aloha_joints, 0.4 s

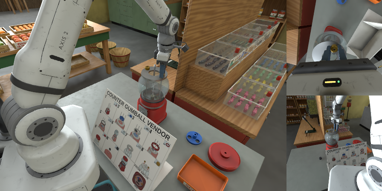R joints -22 29 101 1 51 63, 558 198 331, 0 1 -100, -67 -74 0, 23. Torso joints 599. Base. Camera 191 -361 722, 34 70 -63, 91 -42 2
[-0.376, 0.506, 1.755, 0.009, 0.882, 1.102, 0.21, 0.599, 0.000, 0.000, 0.000]

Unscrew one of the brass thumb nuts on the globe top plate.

[-0.376, 0.504, 1.756, 0.007, 0.880, 0.132, 0.00, 0.599, 0.000, 0.000, 0.000]
